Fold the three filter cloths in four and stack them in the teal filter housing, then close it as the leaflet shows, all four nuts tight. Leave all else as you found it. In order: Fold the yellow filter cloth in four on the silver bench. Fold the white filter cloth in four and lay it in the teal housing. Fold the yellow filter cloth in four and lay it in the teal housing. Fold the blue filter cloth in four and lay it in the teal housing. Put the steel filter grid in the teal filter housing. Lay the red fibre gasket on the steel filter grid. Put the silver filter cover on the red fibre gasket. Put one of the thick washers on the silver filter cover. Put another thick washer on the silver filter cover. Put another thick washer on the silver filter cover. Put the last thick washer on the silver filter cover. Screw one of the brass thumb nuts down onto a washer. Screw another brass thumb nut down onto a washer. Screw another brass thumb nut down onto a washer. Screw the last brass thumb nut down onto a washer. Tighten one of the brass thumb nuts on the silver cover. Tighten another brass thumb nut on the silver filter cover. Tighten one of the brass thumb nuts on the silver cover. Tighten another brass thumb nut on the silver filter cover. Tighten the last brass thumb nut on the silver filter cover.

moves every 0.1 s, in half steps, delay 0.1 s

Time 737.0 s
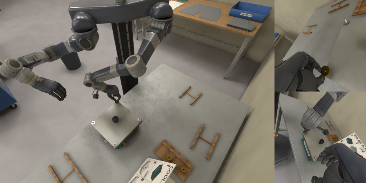C550 R382650376499600500600501494040t515519624i521574626m504574625r487575622l472576609e359627443 L451699401500600502401501486000t515455622i515431625m506456563r490458556l478459551e492620393

L502498500498510502500
L502498500498506500500t501493498
hold
hold
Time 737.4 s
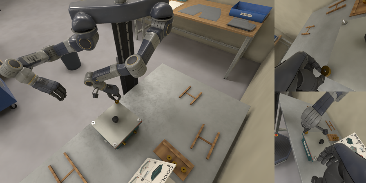C550 R382650376499600500600501494040t515519624i521574626m504574625r487575622l472576609e359627443 L451699401500600501400500490000t515455622i515432625m506455562r489457556l478458551e492619393

Lt502492497i501511497
hold
hold
Li502510498
hold
L502500502
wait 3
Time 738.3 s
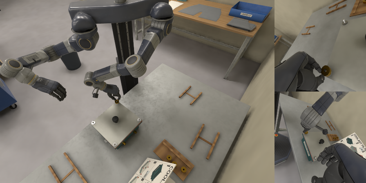C550 R382650376499600500600501494040t515519624i521574626m504574625r487575622l472576609e359627443 L451699401500600501400500490000t514454622i515433625m506455562r489457556l478458551e492619393

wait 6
L502500502
hold
Lt502492497
hold
hold
L502500502t502496499i501505499
